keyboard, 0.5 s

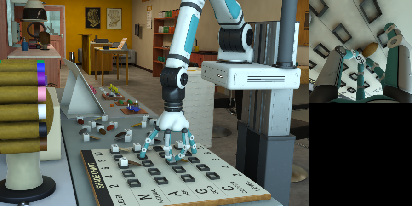R 65 389 1184, 0 100 0, 28 0 -96, 28, tips 0 -22 145, 89 -29 145, 13 18 145, -12 18 145, -89 -29 145. Base. Camera 433, 0 18 98, 100 -2 0

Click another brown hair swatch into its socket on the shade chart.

> a1 r6 z5 thumb 0 -18 8 index 2 0 -1 middle 9 14 7 ring -10 14 7 little -2 0 -1
